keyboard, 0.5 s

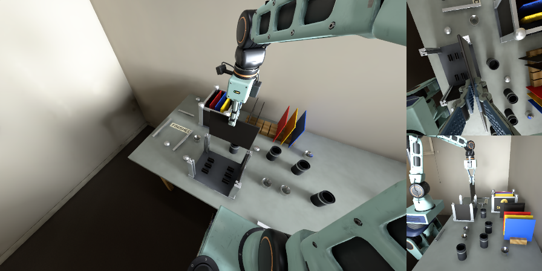R 114 370 364, 0 100 1, 47 -1 88, 4. Base. Head 28 52. Camera 698, 0 79 62, 100 0 0

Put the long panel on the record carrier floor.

> a1 f17 w2 k1 x4
